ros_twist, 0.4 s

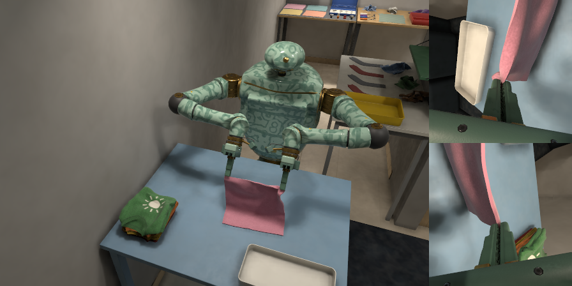R 513 -108 188, 63 0 -78, 78 0 63, 3. L 514 120 188, 63 0 -78, -78 -1 -63, 3. Base. Camera 1433 199 1072, -74 -29 -60, -36 93 -2

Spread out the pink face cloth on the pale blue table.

right_twist: {linear: {x: -0.079, y: 0.001, z: -0.068}, angular: {x: 0.00, y: 0.08, z: 0.00}}
right_gripper: {position: 0.000}
left_twist: {linear: {x: -0.080, y: 0.001, z: -0.068}, angular: {x: 0.00, y: 0.08, z: 0.00}}
left_gripper: {position: 0.000}
cmd_vel: {linear: {x: 0.000, y: 0.000}, angular: {z: 0.000}}
